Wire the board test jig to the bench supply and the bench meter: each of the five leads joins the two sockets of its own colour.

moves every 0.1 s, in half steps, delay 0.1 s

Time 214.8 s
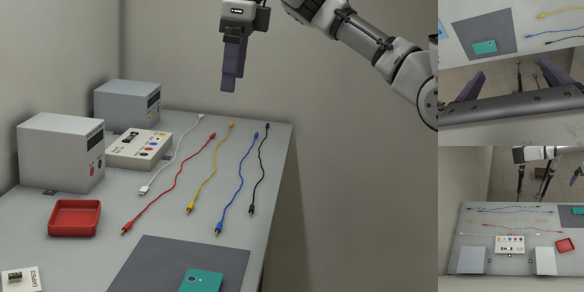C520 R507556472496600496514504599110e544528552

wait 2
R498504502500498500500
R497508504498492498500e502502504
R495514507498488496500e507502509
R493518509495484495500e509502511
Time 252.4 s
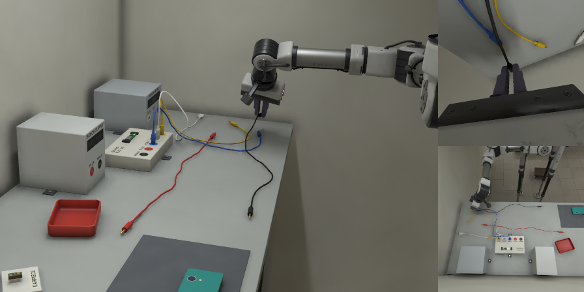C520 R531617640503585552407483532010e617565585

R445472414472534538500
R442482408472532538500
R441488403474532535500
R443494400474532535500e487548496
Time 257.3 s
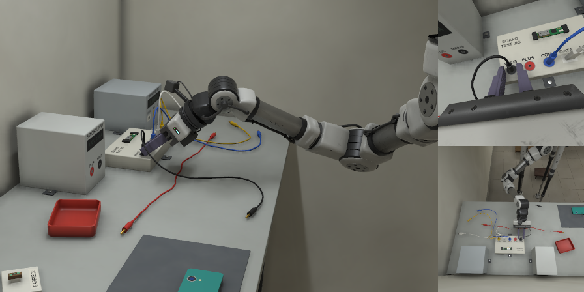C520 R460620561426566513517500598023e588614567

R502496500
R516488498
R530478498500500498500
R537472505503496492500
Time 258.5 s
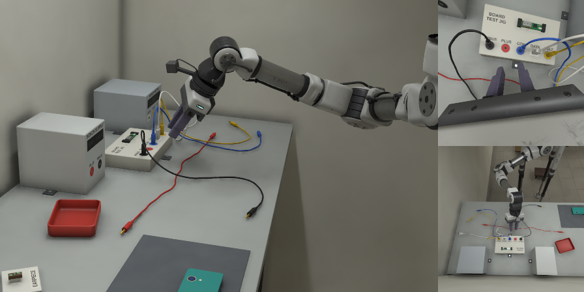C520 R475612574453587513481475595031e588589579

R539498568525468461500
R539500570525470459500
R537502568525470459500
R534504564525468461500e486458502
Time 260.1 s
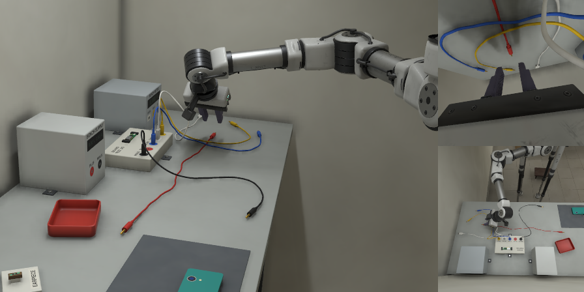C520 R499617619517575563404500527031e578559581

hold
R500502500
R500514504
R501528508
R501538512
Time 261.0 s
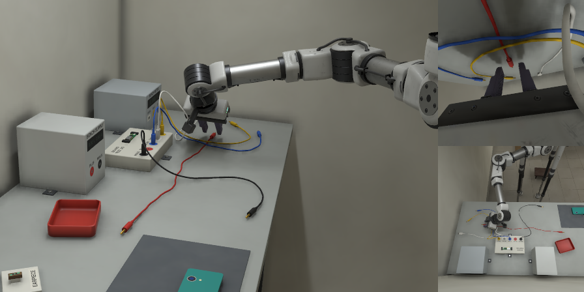C520 R499627622518575563404500527031e578564581

R500516502
R500508500
R500502500
hold
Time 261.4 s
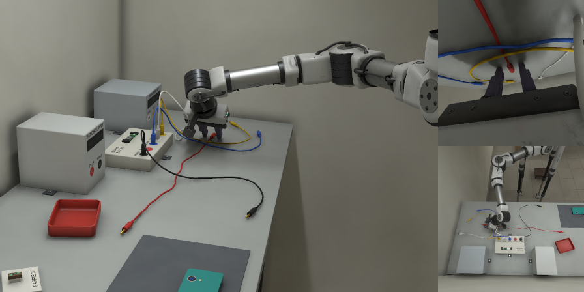C520 R499630622517575563404500527031e577566581

R500498500500500500470
R500500500
hold
hold
hold
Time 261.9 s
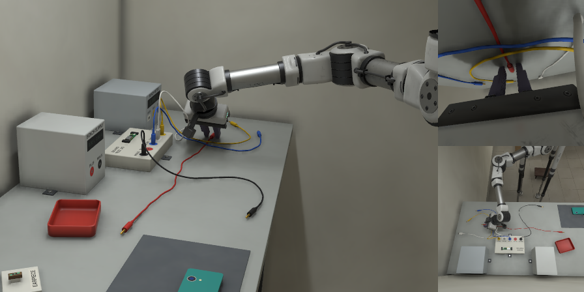C520 R499630622517575563404500527013e577566581

hold
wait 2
R500482504
R503464512
R515448536
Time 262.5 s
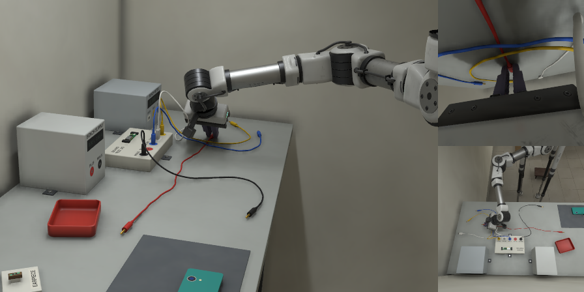C520 R499629623517575563404500527009e577565581

R524444562
R529434573
R528430563498502502500
R521436524490512515500
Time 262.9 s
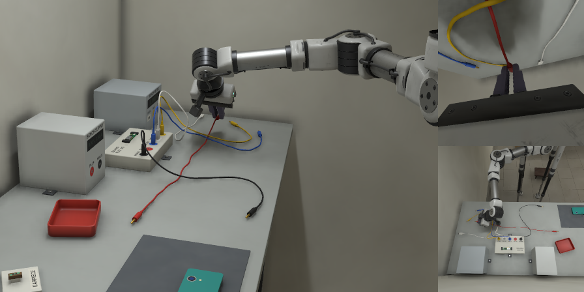C520 R503617634517575563404500527009e582559582

R509450479483522528500
R501462439478530537500e533502508
R494468416475532539500e535514508
R488476407475532539500
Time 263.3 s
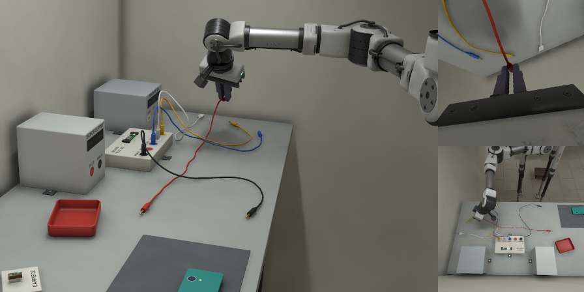C520 R506605631511584553410486541009e588555584

R484484405475532539500
R483496413475532539500
R480502424475530539500
R479506430475530539500
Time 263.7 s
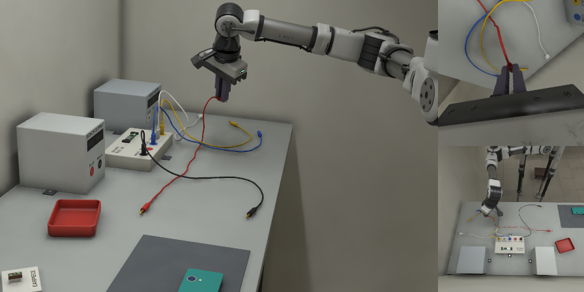C520 R503601612495593535428472564009e595560585

R479508430475532541500
R479512430475532541500e528570495
R477514430475530539500
R473516433475530539500
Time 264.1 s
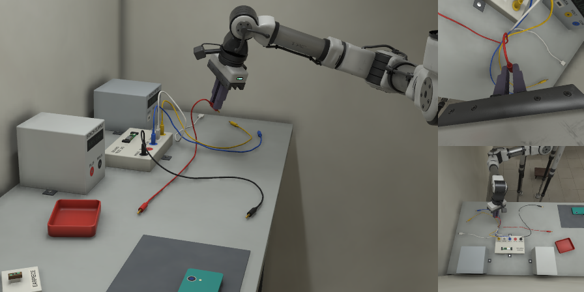C520 R499602597474594521455468583009e602572585

R472516437475532539500
R469514441475532539500
R465514444477530539500
R461514448477530539500
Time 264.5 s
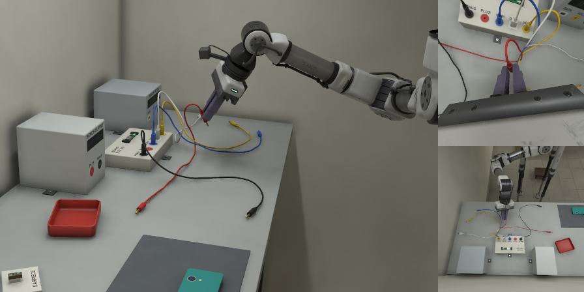C520 R493605583451586513484476596009e606587581

R453516449477528539500
R439522449480526535500
R429526450483522528500
R437522464488514520500
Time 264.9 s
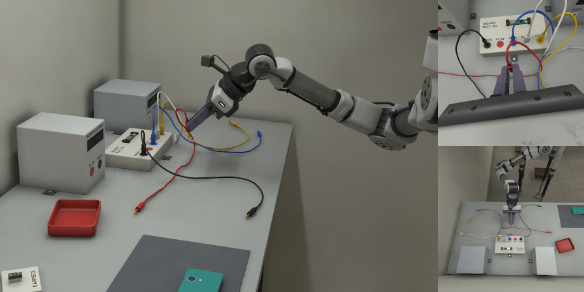C520 R483609572432572512509492599009e605604574

R455514479494508513500
R479506491
R494502497500502502500
hold
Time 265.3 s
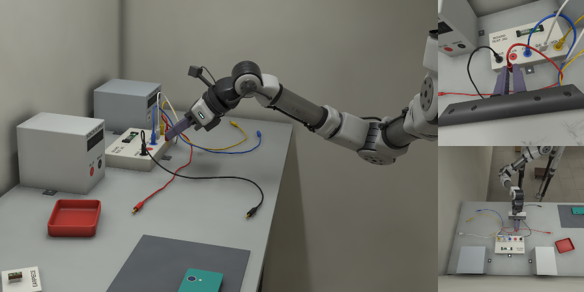C520 R473612567426566513517500598009e599610570

hold
hold
hold
hold
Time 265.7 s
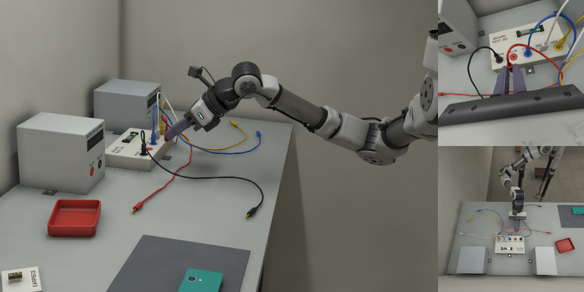C520 R473612567426565514518500598009e599610570

hold
hold
R485500506500500502500e485504506
R467500512500500504500
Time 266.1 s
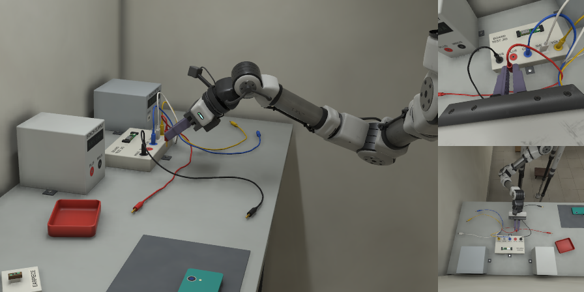C520 R473612567426565514518499598009e599610570

R456502516500500504500
R454500516501500506500
R465508512
R481516506
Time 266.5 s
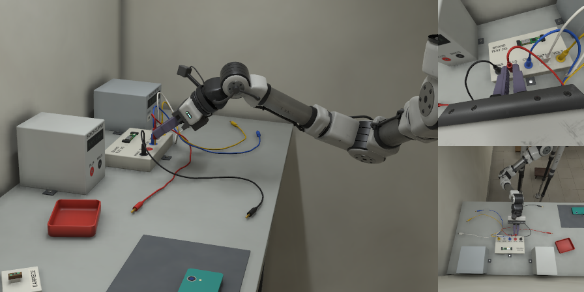C520 R464612570424563514518500598009e593610571

R492518503502500502500
R498518500
R502516500
R502518500
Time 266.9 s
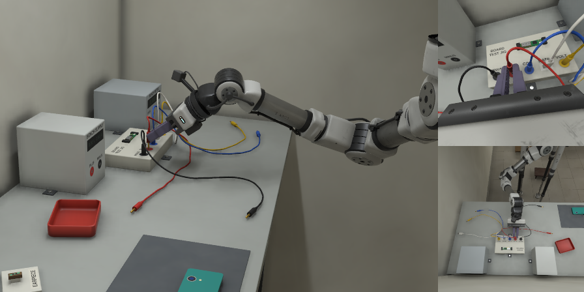C520 R462616571423562515518499598009e592611570

R500522500
R500528500
R500530500
R500536500498500496500
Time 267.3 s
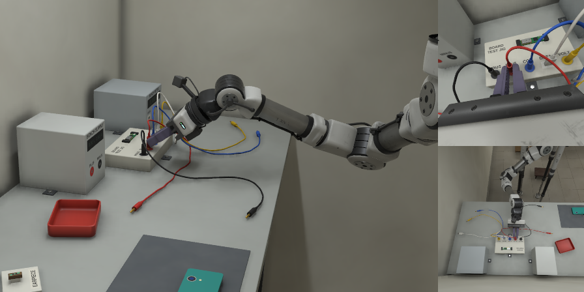C520 R462618571422561515518499598009e593613569

R500534500
hold
hold
R500522500
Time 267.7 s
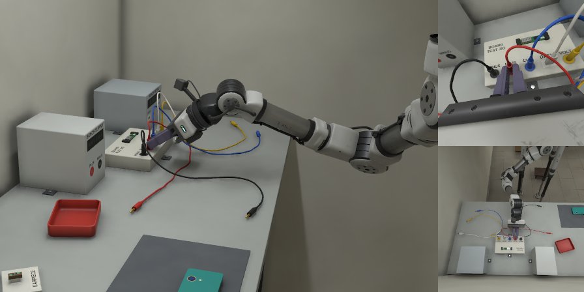C520 R462620571421559514518499598009e594615567

R500516500
R500510500
R500504500499500494513
hold
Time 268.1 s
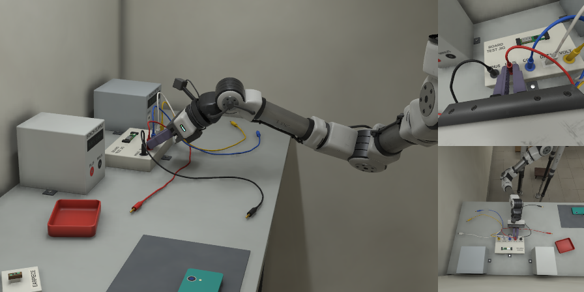C520 R462620571422561514518500598009e593614568

hold
hold
R500500500
hold
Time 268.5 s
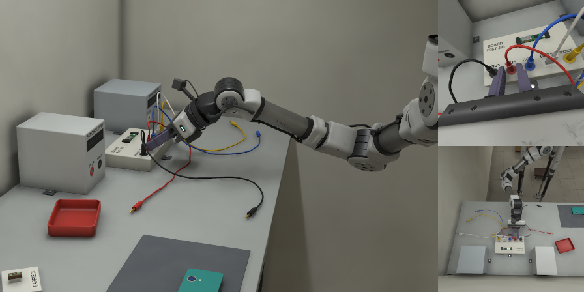C520 R462620571423562514518499598022e593614568

R502498500
R514490498
R526480495
R528472484500494498500
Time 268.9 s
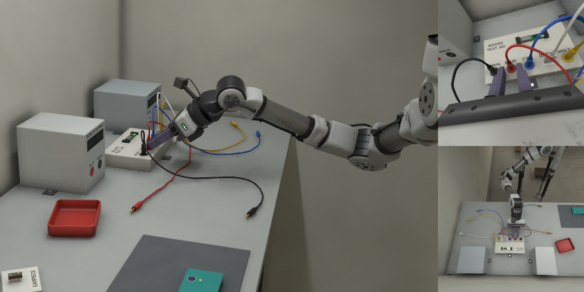C520 R464618570423562514518499598022e593613569

R525470473501486496500
R515472462503472496500
R504478453503458494508
R497482446503450492500
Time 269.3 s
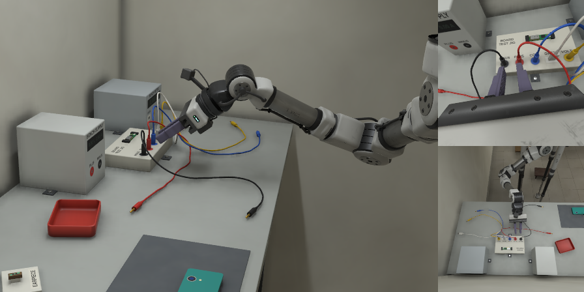C520 R468613564423564504503497600022e597611571

R495488440503448492500
R496494432505448491500
R495496424505448491500
R496498420505448491500
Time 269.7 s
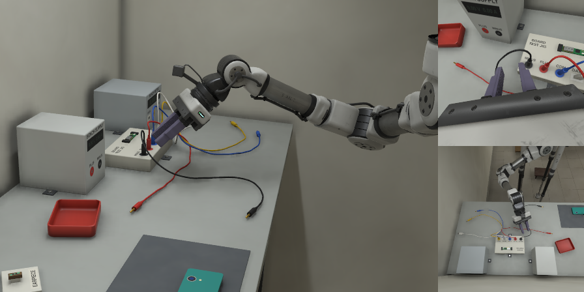C520 R468610550431569478465495594030e593603575

R496502422505450491500
R497508426503450490500
R498512432503448492500
R500514436505448491500
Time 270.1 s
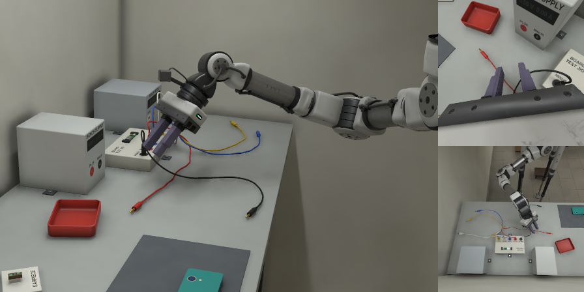C520 R467611534448574457433496574030e583597575

R502518437505450491500
R501522443505452491500
R502524451503458494500
R502518466503468494500
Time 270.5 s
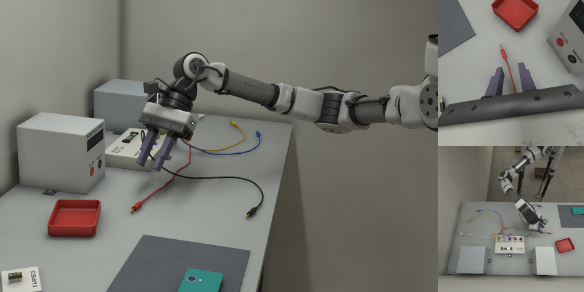C520 R467615521471578445411498545030e571593573

R501512478501478496500
R501506490
hold
R500500500500500500500
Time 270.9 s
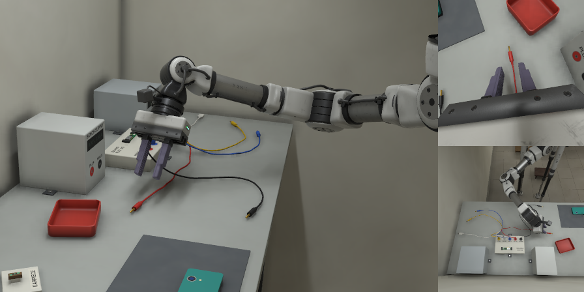C520 R467617517480579442405500532030e565592570

hold
R500502498
R497512488
R491524477
R488534465
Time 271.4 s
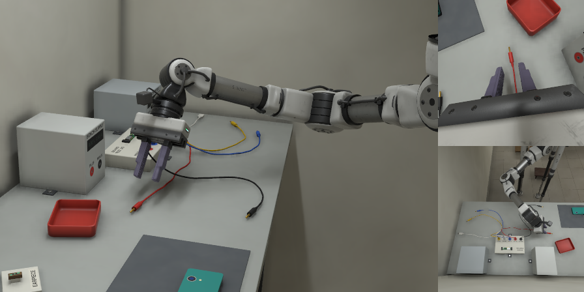C520 R467618516480579442405500532030e565592570

R485538462
R488536469
R494530481
R497524492
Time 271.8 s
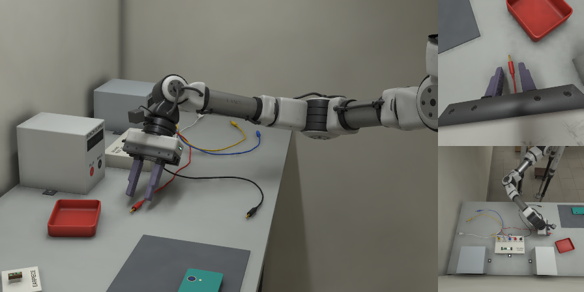C520 R464626509480579442405500532030e562596567

R500516496
R500508500
hold
hold
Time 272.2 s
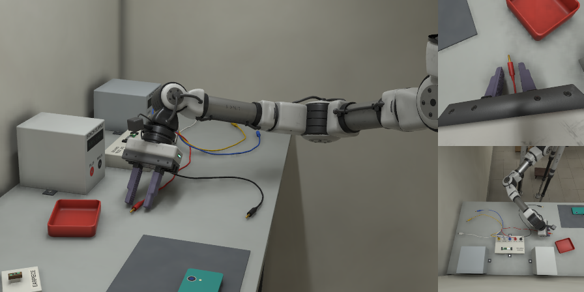C520 R464630508480579442405500532030e562597566

R500500500500500500470
hold
hold
hold
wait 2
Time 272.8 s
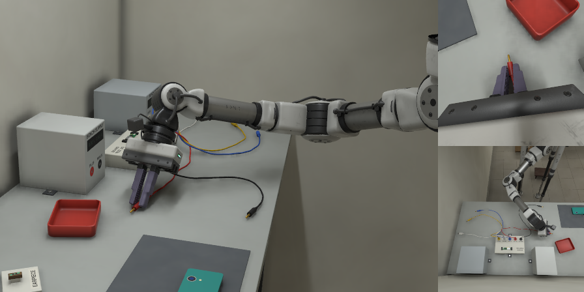C520 R464630508480579442405500532009e562597566

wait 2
R500482500
R498466502500502500500
R495462505500518500500e507492507
R491470507500538500500e520500512
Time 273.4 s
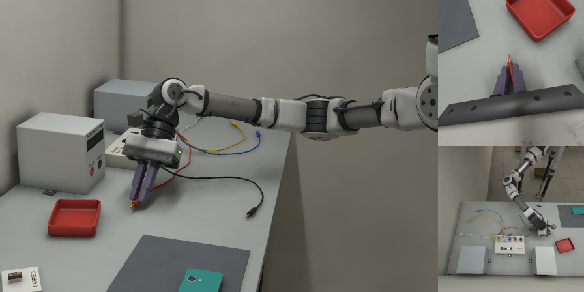C520 R464626508480579442406500533009e562596566

R487472512500548500500e524500515
R486470516500552502500
R486470518500554502500
R489476522500554500500
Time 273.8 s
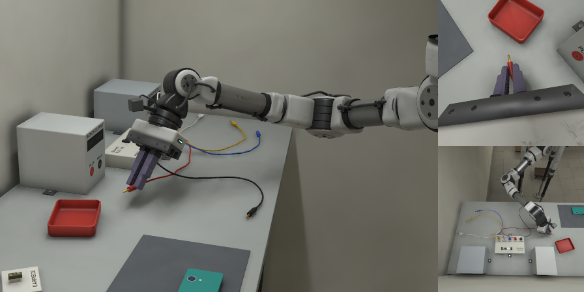C520 R462620510463579452421500561009e566595569

R489484526500554500500
R490492530500554500500
R491498527500554500500
R489504528500554500500
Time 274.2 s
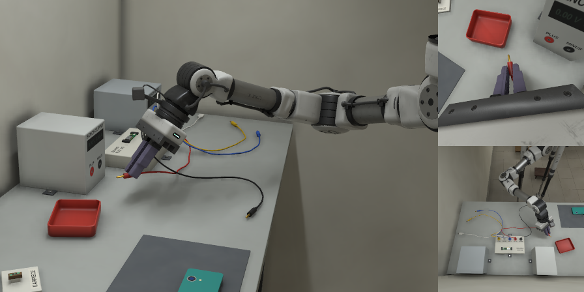C520 R459616516447579470451500587009e569593572

R485510526500556500500
R483512524500554500500e480512484
R481516523500552502500
R478518521500548502500
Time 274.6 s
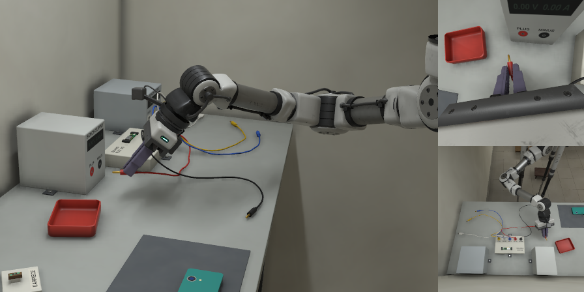C520 R456618521440580493488500599009e567594570

R482516514500536500500
R487510510500524500500
R495506505500512500500
hold
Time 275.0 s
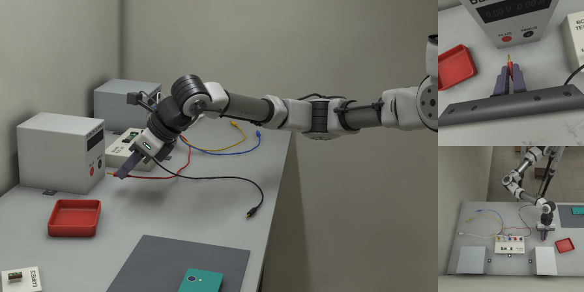C520 R452621525440579510516500599009e562596566

R500500500
hold
R498500500
R486500502
R474500503
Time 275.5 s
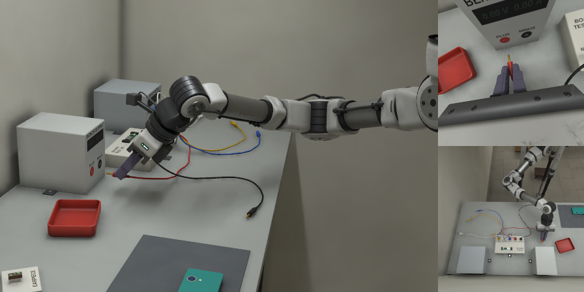C520 R452621525440579510517500598009e562596566

R472500503
R476500503
R480498502
R482498504
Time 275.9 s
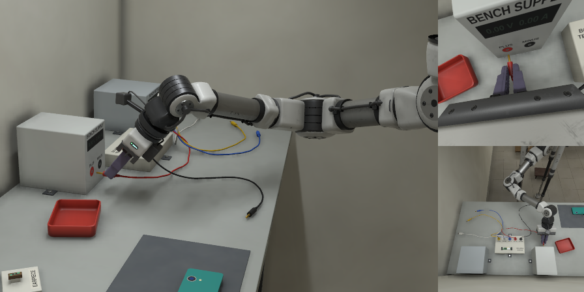C520 R446621525440579510517500598009e558595564

R484500504
R484500504
R482500502
R476500505
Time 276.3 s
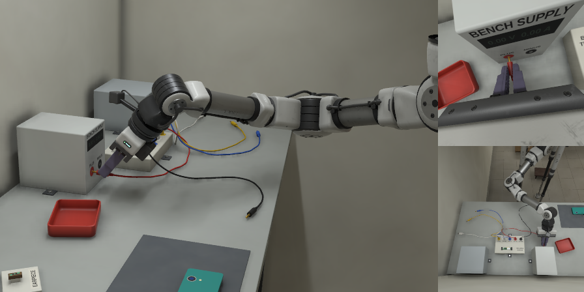C520 R443621526440579510517500599009e556594563

R474500505
R472500505
hold
R482500504
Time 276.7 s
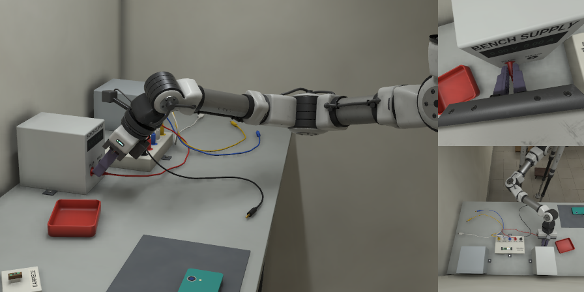C520 R440621527442581510517500598009e553592562

hold
R482502504
hold
R490502503
R496502502501500506513
R498502502
